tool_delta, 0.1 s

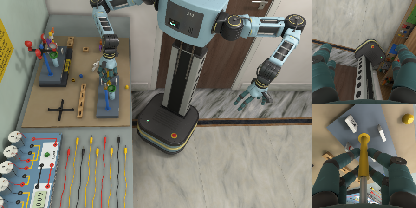R -177 1045 964, -11 97 -21, 90 1 -43, 8, tips 18 -12 131, 19 12 131, -19 5 130, -19 -6 130. L 532 946 766, -1 100 0, -95 -1 -33, 112, tips 19 66 131, 19 -66 131, -19 -66 131, -19 66 131. Base. Camera 1139, 7 79 61, 100 -8 0

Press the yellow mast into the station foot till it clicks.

R503499509500500500492t500509497i500487495m500490495r500510494 L500501500500500500500 B500500500
